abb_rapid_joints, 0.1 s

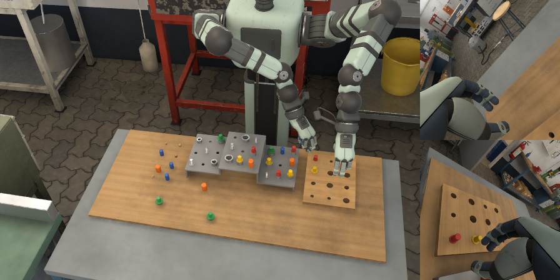R joints 114 -17 65 95 42 14 -22, 396 200 954, 0 -1 -100, 70 72 -1, 25, tips 13 21 105, 19 58 105, 6 58 105, -8 34 56. L joints 142 37 24 101 35 -1 -28, 572 303 1053, 0 -1 -100, -100 -9 0, 26, tips 12 -19 104, 20 -58 105, 5 -59 105, -8 -34 55. Torso joints 772. Base. Camera 1514 212 2103, -67 -21 -71, -23 97 -7
T_ROB_R: MoveAbsJ [113.9,-17.2,64.9,94.5,42.3,13.8,-22.2], vmax, fine, tool0;
T_ROB_R: g_MoveTo 24.8;
T_ROB_R: Set_thumb [12.6,20.7,104.9];
T_ROB_R: Set_index [19.5,57.9,105.1];
T_ROB_R: Set_middle [5.5,58.3,105.0];
T_ROB_R: Set_ring [-8.3,33.9,55.5];
T_ROB_L: MoveAbsJ [142.3,37.1,23.6,101.3,34.5,-1.0,-27.7], vmax, fine, tool0;
T_ROB_L: g_MoveTo 26.4;
T_ROB_L: Set_thumb [12.5,-19.4,104.5];
T_ROB_L: Set_index [19.9,-58.4,105.5];
T_ROB_L: Set_middle [5.0,-58.5,104.9];
T_ROB_L: Set_ring [-8.2,-34.0,55.3];
Set_torso [772.3];
Set_base [0.0,0.0,0.0];

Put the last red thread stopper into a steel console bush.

T_ROB_R: MoveAbsJ [108.2,-19.9,64.8,88.4,39.3,13.6,-32.3], vmax, fine, tool0;
T_ROB_R: g_MoveTo 24.5;
T_ROB_R: Set_thumb [12.4,20.5,105.2];
T_ROB_R: Set_index [19.4,58.1,105.2];
T_ROB_R: Set_middle [5.1,58.3,105.1];
T_ROB_R: Set_ring [-8.3,33.9,55.9];
T_ROB_L: MoveAbsJ [142.3,37.0,23.6,101.5,34.6,-0.9,-27.6], vmax, fine, tool0;
T_ROB_L: g_MoveTo 26.5;
T_ROB_L: Set_thumb [12.6,-19.5,104.5];
T_ROB_L: Set_index [19.9,-59.0,105.4];
T_ROB_L: Set_middle [5.0,-57.9,104.9];
T_ROB_L: Set_ring [-8.2,-34.0,55.4];
